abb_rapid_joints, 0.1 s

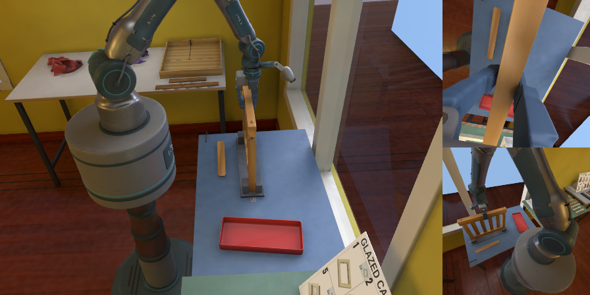R joints -25 40 113 0 26 116, 485 217 328, 1 1 -100, 100 0 1, 29. Torso joints 405. Camera 381 -1001 1119, -2 77 -64, 100 -2 -6
MoveAbsJ [-25.4,40.3,112.8,0.2,26.2,115.5], vmax, fine, tool0;
g_MoveTo 29.4;
Set_torso [404.9];

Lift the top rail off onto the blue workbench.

MoveAbsJ [-25.4,39.8,112.7,0.3,26.9,115.3], vmax, fine, tool0;
g_MoveTo 0.0;
